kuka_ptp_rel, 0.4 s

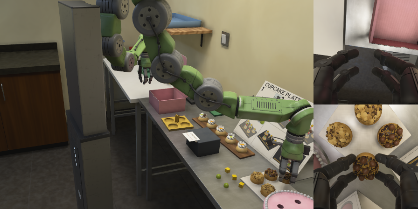R joints 38 18 27 44 34 -108 -43, 482 -506 66, 0 -1 -100, 76 65 0, 32, tips 19 -24 147, 18 24 146, -18 24 146, -18 -25 146. L joints 44 -19 57 69 52 -137 98, 356 460 145, 0 0 -100, 0 -100 0, 24, tips 18 20 147, 18 -20 147, -18 -20 147, -18 20 146. Torso joints 843. Base. Camera -341 -1073 724, 41 82 -40, 90 -45 2

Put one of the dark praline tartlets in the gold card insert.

R: PTP_REL {A1 -4.83, A2 -13.18, A3 12.51, A4 8.07, A5 6.06, A6 -11.08, A7 11.34}
R: GRIP(16.3)
R: SET_thumb({thumb_x 0.1, thumb_y 3.7, thumb_z -1.6})
R: SET_index({index_x 0.0, index_y -3.1, index_z -0.7})
R: SET_middle({middle_x 0.0, middle_y -4.6, middle_z -0.9})
R: SET_ring({ring_x 0.0, ring_y 4.5, ring_z -0.7})
L: PTP_REL {A1 -0.02, A2 0.06, A3 -0.03, A4 -0.05, A5 -0.02, A6 0.02, A7 0.01}
L: GRIP(24.2)
